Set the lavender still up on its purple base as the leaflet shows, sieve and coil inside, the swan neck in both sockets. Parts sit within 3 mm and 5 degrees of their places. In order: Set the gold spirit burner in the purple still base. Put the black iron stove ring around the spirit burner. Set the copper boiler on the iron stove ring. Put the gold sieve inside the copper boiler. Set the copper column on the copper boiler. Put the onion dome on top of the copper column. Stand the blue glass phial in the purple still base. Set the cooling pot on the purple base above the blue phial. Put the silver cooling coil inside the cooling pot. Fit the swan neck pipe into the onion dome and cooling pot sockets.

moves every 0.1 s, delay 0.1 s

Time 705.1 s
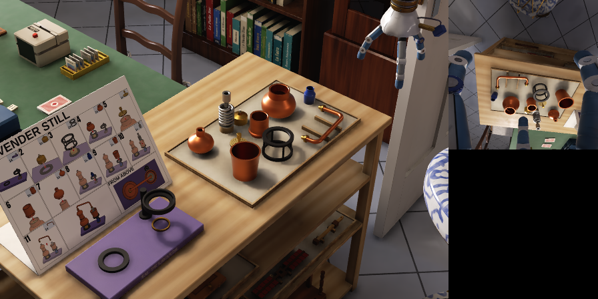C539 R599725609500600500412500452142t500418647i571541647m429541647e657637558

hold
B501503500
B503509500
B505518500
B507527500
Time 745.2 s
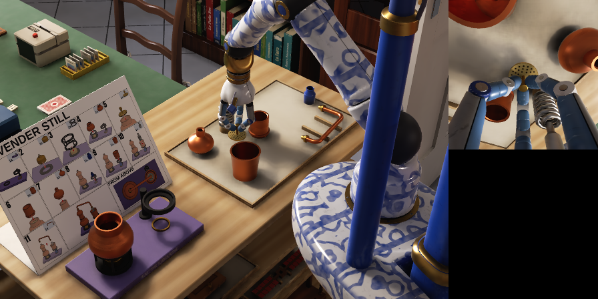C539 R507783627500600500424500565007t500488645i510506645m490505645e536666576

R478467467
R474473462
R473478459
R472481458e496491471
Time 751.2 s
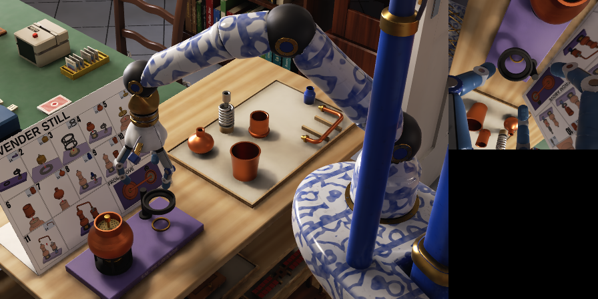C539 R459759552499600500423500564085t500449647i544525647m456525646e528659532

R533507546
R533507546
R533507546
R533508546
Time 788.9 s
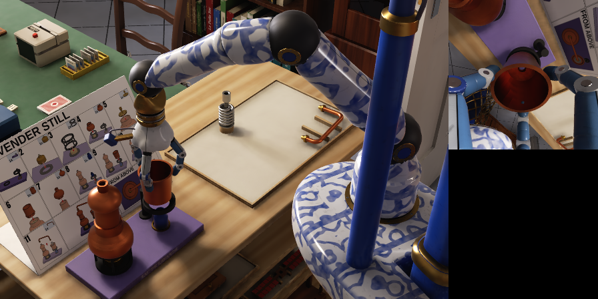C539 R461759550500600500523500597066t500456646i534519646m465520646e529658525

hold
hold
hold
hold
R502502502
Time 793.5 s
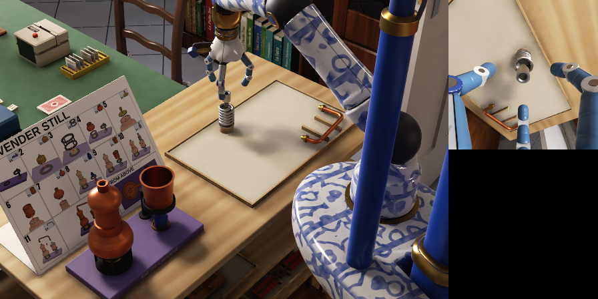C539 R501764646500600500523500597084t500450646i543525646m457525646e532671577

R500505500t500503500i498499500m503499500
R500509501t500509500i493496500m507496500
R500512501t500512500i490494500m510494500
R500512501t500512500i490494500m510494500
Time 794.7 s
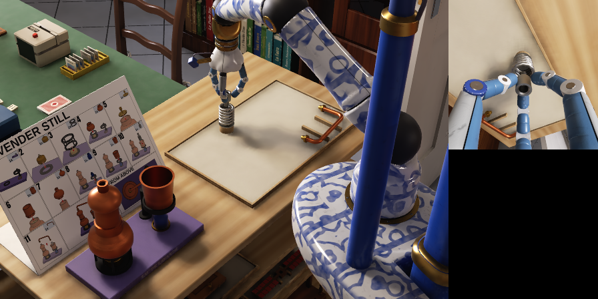C539 R501772646500600500523500597022t500483647i517510647m483510647e531674579

Rt500506496i493496495m508495495
R500499500t500514493i486493491m514492491
R501491500t500515493i483491490m517490490
R500481499i484491491
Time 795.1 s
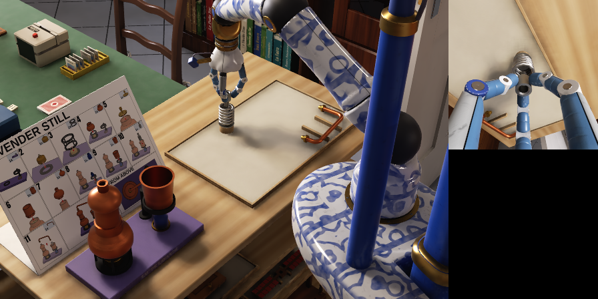C539 R501772646500600500523500597019t500484646i515509646m484509647e531674579

R498475494m517490490
R495473487t500514493i484491490m518489489
R490472474t500515493i482490490m520488488e500482476
R485471463
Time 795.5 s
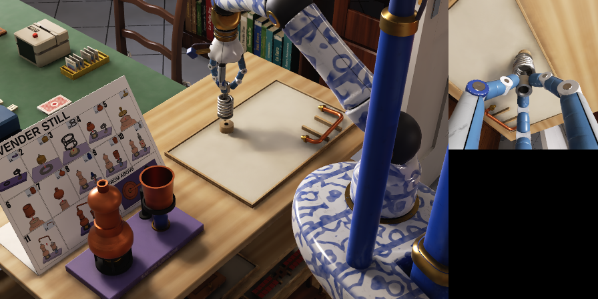C539 R500763644500600500523500597018t500485646i515508646m484509647e532669575

R481472456i483490490
R481474453m519488488
R481476452
R481476452
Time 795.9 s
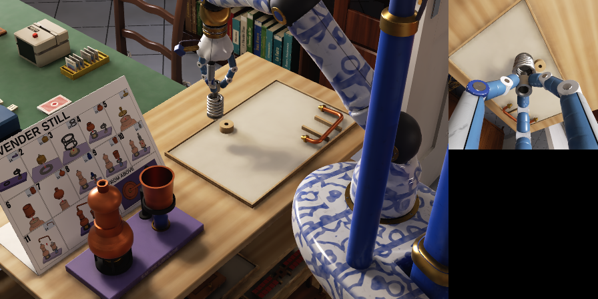C539 R493751626500600501523499597018t500485646i515508646m484509647e534660561

R480477452
R480477452
R480478452
R480478452
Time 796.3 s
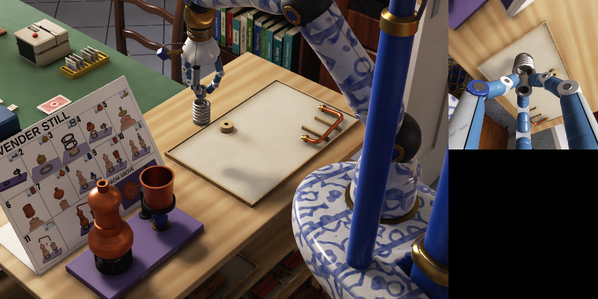C539 R484741606500600501523499597018t500485646i515508646m484509647e538653549

R480479452
R480479452
R481480451
R480482451
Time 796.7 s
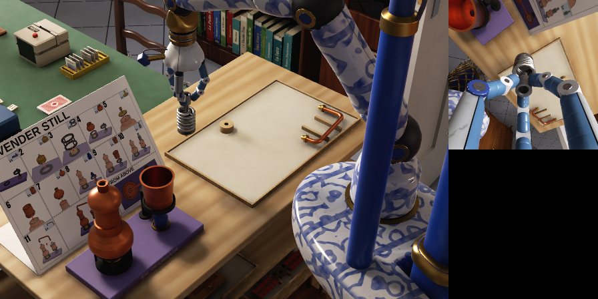C539 R476732585500600501523499597018t500485646i515508646m484509647e541649540

R480483450
R480486450e495502481
R480494451
R481502455
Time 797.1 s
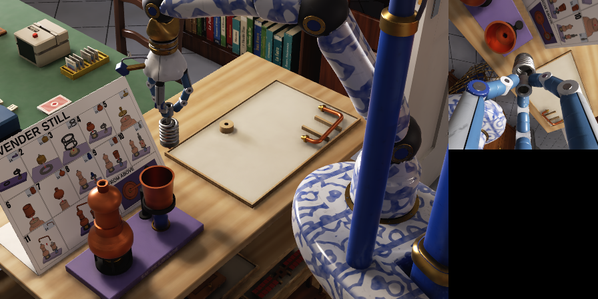C539 R467725564500600501523499597018t500485646i515508646m484509647e542649532

R488512470
R494517486
R498513496
hold
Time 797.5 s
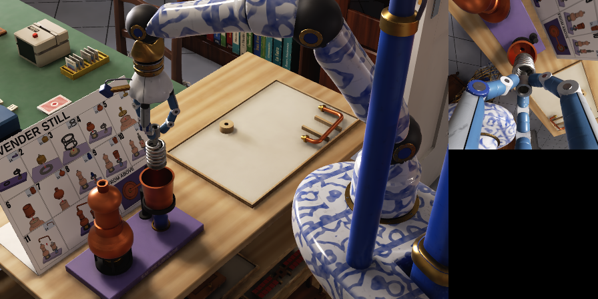C539 R462729550500600501523499597018t500485646i515508646m484509647e538651527

hold
hold
Ri483491491m519487488
R501501500
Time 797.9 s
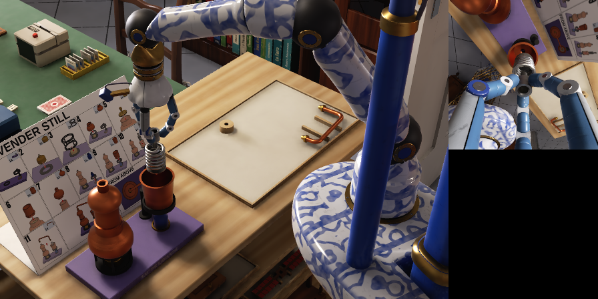C539 R461730550500600501523499597018t500485646i515508646m484509647e538651527

R501509500499500499500
R500519500
R499526500499500499500
R500529499
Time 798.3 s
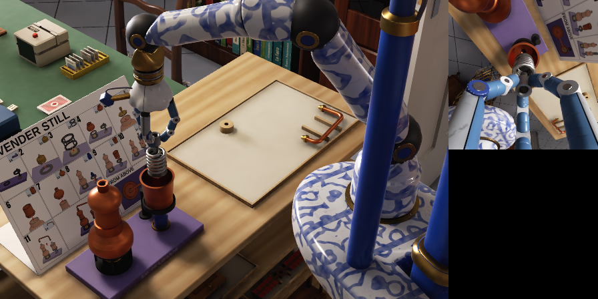C539 R462734550501600500523500597018t500485646i514509646m483509647e537652527

R500529499
R500526500
R500518501
R501511500
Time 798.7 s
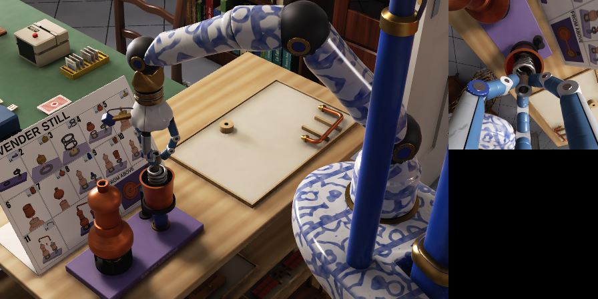C539 R461747550502600499523501597018t500485646i514509646m483508647e533655527

R501508500
R500507500
R500507500
R500507500
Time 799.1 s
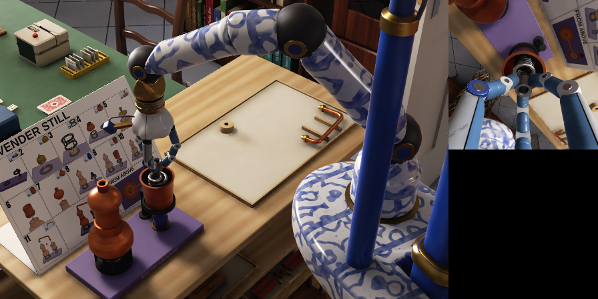C539 R462751550501600499523501597018t500485646i514509646m483508647e532656527

R500506500
R500505500
R501503500
hold
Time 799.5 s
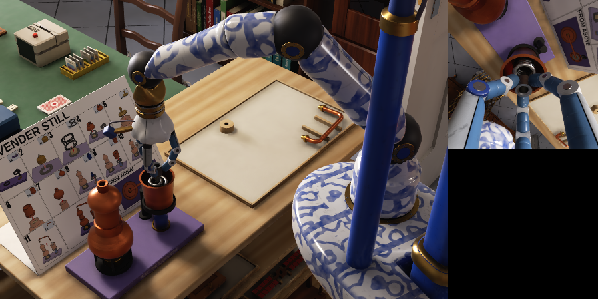C539 R461754550501600499523501597018t500485646i514509646m483508647e531657527

hold
Rt499515492i485490491m520488488
R500501500t499511494i488493493m516491491
R500502500t500504498i496497498m505497497
Rt500499500i500501500m499500500
Rt500499500i501501500
R500501501t500498500i501501500m499501500
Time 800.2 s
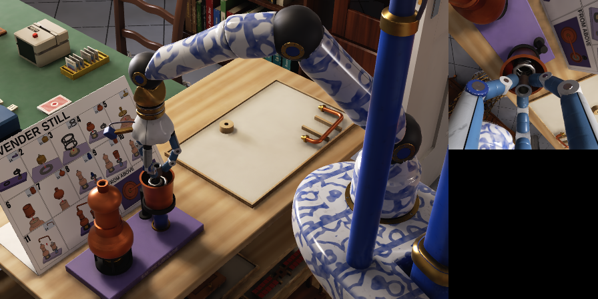C539 R461754550501600499523501597020t500484646i515509646m482509647e531657527

R500499501t500498500i502501500m498501500
R500496500t500495500i504502500m496502500
R501488500t500495500i504502500m497502500
R503481502500499500500i502501500m500501500
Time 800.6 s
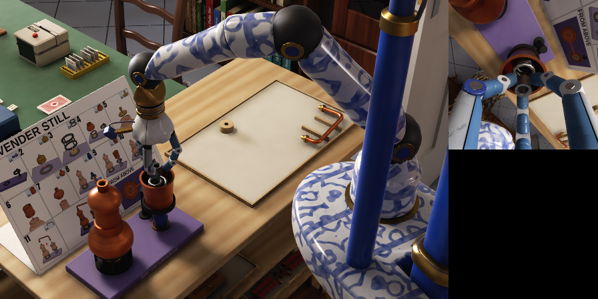C539 R461754550501600499523501597025t500481647i518510646m480510647e531657527

R516484513500495500500
R530493525500491500500
R538501532500488500500
R540506533500487499500
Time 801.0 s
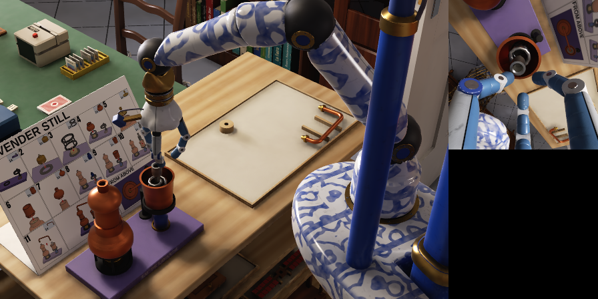C539 R468748555501600499516501599030t500477647i520511646m480511647e537652530

R540509533500487499500
R540510534500488500500
R541511534500488500500e514493511
R540512533501488499500
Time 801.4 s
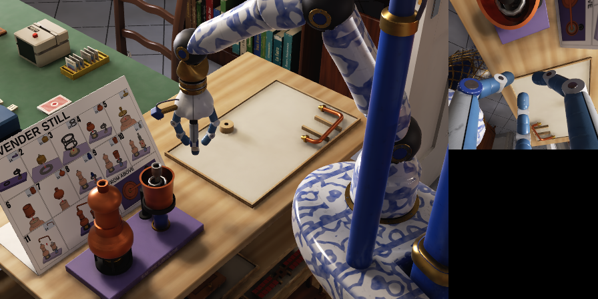C539 R485752570501600499497501600030t500477647i520511646m480511647e546647537

R540512532501488499500
R540512533500488500500
R540513534500488500500
R539514533501487499500
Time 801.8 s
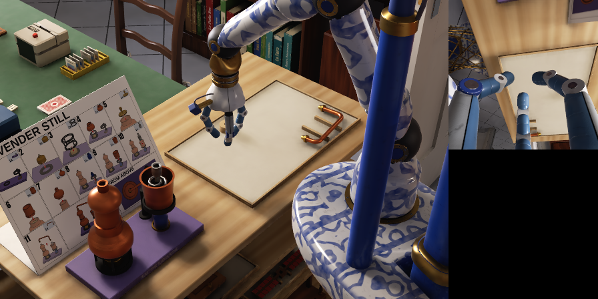C539 R500756582501600499482501598030t500477647i520511646m480511647e551644542

R540513533501487499500
R540513533501488500500
R540513533500488500500
R540514533500488500500
